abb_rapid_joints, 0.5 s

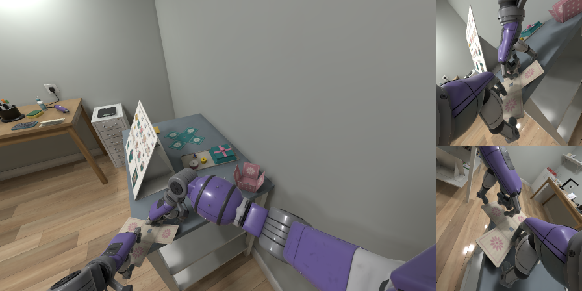R joints 61 10 -49 75 51 -70 -35, 490 45 3, -2 -11 -99, 24 96 -11, 32, tips 15 14 109, 16 78 109, 6 44 75, -10 40 66. L joints 56 56 -76 119 2 -51 70, 428 147 7, 14 -4 -99, -95 27 -15, 34, tips 15 -12 110, 15 -80 111, 6 -43 74, -10 -41 66. Torso joints 455. Base. Camera 157 -29 575, 76 -27 -60, -34 -94 0
T_ROB_R: MoveAbsJ [61.0,9.7,-49.4,75.4,50.6,-69.7,-35.2], vmax, fine, tool0;
T_ROB_R: g_MoveTo 32.4;
T_ROB_R: Set_thumb [15.0,13.6,109.5];
T_ROB_R: Set_index [15.6,78.0,109.3];
T_ROB_R: Set_middle [6.0,43.9,74.5];
T_ROB_R: Set_ring [-9.8,40.2,66.3];
T_ROB_L: MoveAbsJ [56.0,56.0,-76.2,118.7,1.9,-51.0,69.8], vmax, fine, tool0;
T_ROB_L: g_MoveTo 34.4;
T_ROB_L: Set_thumb [15.1,-12.4,109.6];
T_ROB_L: Set_index [15.2,-80.2,110.5];
T_ROB_L: Set_middle [6.1,-43.3,74.0];
T_ROB_L: Set_ring [-10.3,-40.5,65.8];
Set_torso [454.6];
Set_base [0.0,0.0,0.0];

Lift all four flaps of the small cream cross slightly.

T_ROB_R: MoveAbsJ [61.0,9.7,-49.6,75.0,50.4,-69.8,-35.2], vmax, fine, tool0;
T_ROB_R: g_MoveTo 34.6;
T_ROB_R: Set_thumb [15.8,13.2,109.5];
T_ROB_R: Set_index [14.6,83.4,111.4];
T_ROB_R: Set_middle [6.0,43.8,74.8];
T_ROB_R: Set_ring [-9.6,40.3,66.7];
T_ROB_L: MoveAbsJ [61.9,55.8,-76.4,121.6,8.4,-55.0,67.3], vmax, fine, tool0;
T_ROB_L: g_MoveTo 32.6;
T_ROB_L: Set_thumb [15.0,-14.2,109.7];
T_ROB_L: Set_middle [6.6,-42.6,73.5];
T_ROB_L: Set_ring [-10.3,-40.6,65.8];
Set_base [0.2,0.2,0.0];
